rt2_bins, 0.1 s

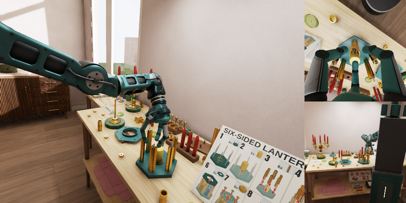R 586 197 178, -8 -8 -99, -41 91 -4, 42, tips 0 -29 153, 25 15 153, -26 15 152. Base. Camera 415 -346 544, 24 91 -33, 97 -23 9

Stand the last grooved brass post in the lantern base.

0 128 127 139 128 127 130 182 128 128 128 128 128 128 128 128 128 128 128 128
